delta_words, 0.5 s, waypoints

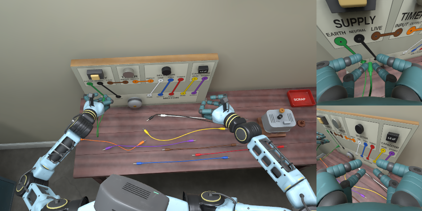R 191 857 460, -50 42 76, 84 0 55, 25, tips 19 -21 109, 19 21 110, -19 17 131, -19 -17 131. L -255 964 543, 18 46 87, 98 0 -20, 25, tips 19 20 109, 19 -21 109, -19 -9 132, -19 14 133. Base. Camera 1996, 0 89 46, 100 0 0

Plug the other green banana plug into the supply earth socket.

R right 0 open 1t500500500i500500500m500500500r500500500 L left 62 up 39 away 19 tipaway 1 ccw 7 close 1t500499499i500500500m500510496r500489497 B500500500
